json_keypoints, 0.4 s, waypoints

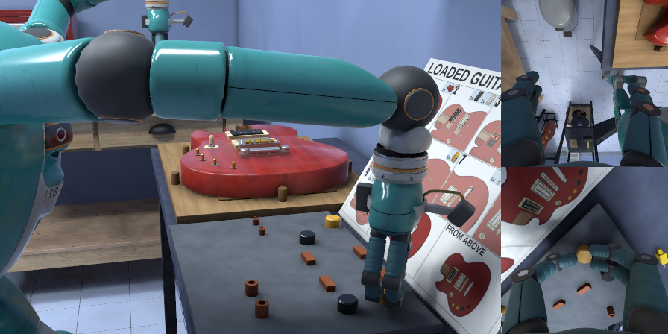R 613 -472 864, -1 -1 -100, -55 -83 2, 16, tips 0 -18 130, 12 14 131, -12 15 131. L 340 417 1026, 1 0 -100, 0 -100 0, 126, tips 0 75 145, 12 -74 147, -12 -74 147. Base. Camera 366 -1059 1209, 13 95 -29, 99 -13 0
{"right": {"points": [613.5, -469.9, 984.3, 622.4, -456.8, 864.0, 602.7, -486.5, 864.6], "thumb": [0.0, -18.1, 129.8], "index": [11.5, 14.4, 131.3], "middle": [-11.5, 14.9, 131.1]}, "left": {"points": [339.8, 417.1, 1145.8, 340.4, 344.3, 1025.7, 340.4, 490.4, 1026.0], "thumb": [0.0, 75.1, 145.4], "index": [11.5, -74.1, 146.5], "middle": [-11.5, -74.1, 146.5]}, "base": [0.0, 0.0, 0.000]}

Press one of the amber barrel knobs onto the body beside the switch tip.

{"right": {"points": [613.6, -469.8, 983.8, 618.2, -463.2, 863.6, 607.1, -480.0, 864.0], "thumb": [0.0, -10.8, 126.3], "index": [11.5, 6.8, 127.5], "middle": [-11.5, 8.8, 127.5]}, "left": {"points": [340.1, 417.1, 1145.8, 340.7, 344.3, 1025.7, 340.7, 490.4, 1026.0]}, "base": [0.0, 0.1, 0.000]}
